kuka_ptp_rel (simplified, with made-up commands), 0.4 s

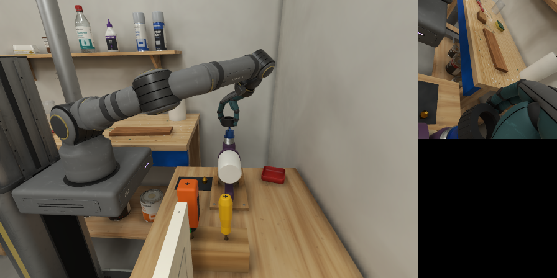R joints 20 71 87 62 -35 99 -91, 464 192 266, 0 0 -100, -75 66 0, 46, tips 13 9 105, 18 68 105, 4 67 106. Torso joints 565. Base. Camera 452 -501 486, -8 92 -38, 100 7 -2

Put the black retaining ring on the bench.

PTP_REL {A1 22.29, A2 -3.19, A3 7.01, A4 28.99, A5 3.10, A6 -15.04, A7 14.44}
GRIP(29.1)
SET_thumb({thumb_x 0.5, thumb_y 10.3, thumb_z -2.3})
SET_index({index_x 0.1, index_y -6.6, index_z -1.4})
SET_middle({middle_x -0.4, middle_y -2.8, middle_z -1.2})
SET_torso({t1 -1.3})
